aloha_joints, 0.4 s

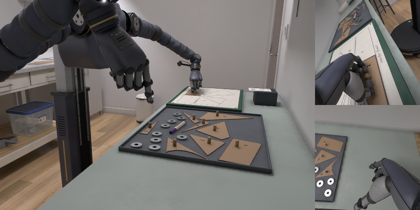R joints 10 68 19 100 84 -101 35, 426 -456 255, -26 48 -84, 88 -23 -41, 72, tips 15 -12 123, 15 106 124, 6 44 75, -10 40 66, -21 39 60. L joints 2 86 -36 64 141 -72 -121, 329 584 24, 2 -2 -100, -24 97 -2, 11, tips 17 -28 106, 18 -65 108, 6 -44 74, -10 -41 65, -21 -40 59. Torso joints 714. Base. Camera 687 -977 363, -34 90 -26, 94 35 0
[0.042, 1.493, -0.626, 1.121, 2.462, -1.264, -2.116, 0.12, 0.017, -0.028, 0.106, 0.018, -0.065, 0.108, 0.006, -0.044, 0.074, -0.010, -0.041, 0.065, -0.021, -0.040, 0.059, 0.177, 1.183, 0.327, 1.751, 1.462, -1.761, 0.604, 0.75, 0.015, -0.012, 0.123, 0.015, 0.106, 0.124, 0.006, 0.044, 0.075, -0.010, 0.040, 0.066, -0.021, 0.039, 0.060, 0.714, 0.000, 0.000, 0.000]

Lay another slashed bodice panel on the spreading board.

[0.036, 1.509, -0.626, 1.132, 2.474, -1.263, -2.115, 0.12, 0.017, -0.028, 0.107, 0.018, -0.066, 0.108, 0.006, -0.044, 0.073, -0.010, -0.040, 0.065, -0.021, -0.039, 0.060, 0.176, 1.183, 0.328, 1.751, 1.462, -1.761, 0.604, 0.75, 0.015, -0.012, 0.123, 0.015, 0.106, 0.124, 0.006, 0.043, 0.075, -0.010, 0.040, 0.066, -0.021, 0.039, 0.060, 0.714, 0.000, 0.000, 0.000]
